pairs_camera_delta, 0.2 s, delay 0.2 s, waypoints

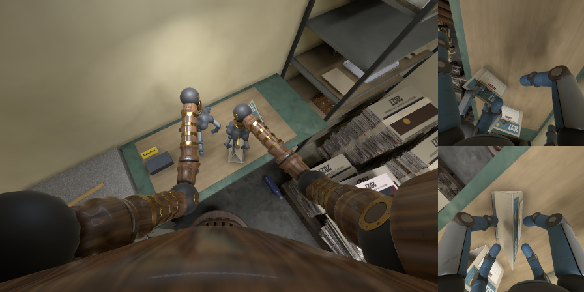R 105 -31 1093, 0 43 90, -62 -71 34, 81, tips 0 -51 179, 49 0 179, 0 49 179, -49 0 179. L -70 -79 1035, 19 45 87, -98 -1 22, 57, tips 0 39 169, 145 0 158, 0 -38 169, -146 0 157. Camera 1100, 0 -43 -90

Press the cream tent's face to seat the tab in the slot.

R: position x=+0 y=-16 z=-36 rotation rx=+0.3 ry=-3.1 rz=+1.4 grip=+8 thumb thumb_x=+0 thumb_y=-3 thumb_z=+0 index index_x=+6 index_y=+0 index_z=+0 middle middle_x=+0 middle_y=+6 middle_z=+0 ring ring_x=-6 ring_y=+0 ring_z=+0 | L: position x=+0 y=+0 z=+0 rotation rx=+0.0 ry=-0.1 rz=+0.0 grip=+1 thumb thumb_x=+0 thumb_y=-1 thumb_z=+0 index index_x=+0 index_y=+0 index_z=+0 middle middle_x=+0 middle_y=+0 middle_z=+1
